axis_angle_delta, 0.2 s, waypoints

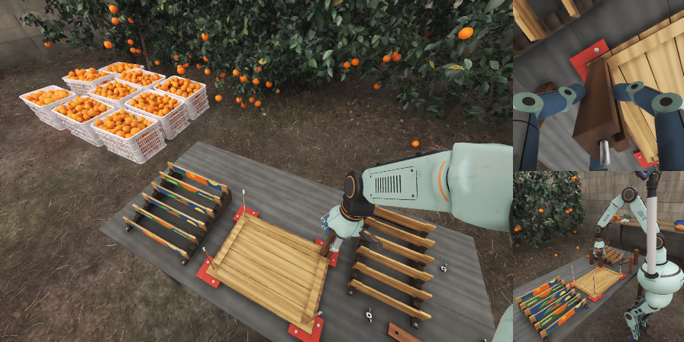R 399 150 127, -1 0 -100, -51 86 0, 35, tips 0 -25 147, 22 12 146, -22 13 147. Base. Head 27 47. Camera 44 246 727, 61 31 -73, 45 -89 0

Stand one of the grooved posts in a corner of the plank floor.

position: 0.0 0.0 -0.4; rotation: 0.09 -1.00 -0.01 0.1; gripper: 2.0; thumb: 0.0 0.4 -0.1; index: -0.3 -0.1 0.0; middle: 0.4 -0.4 -0.1
base: 0.0 0.0 0.0
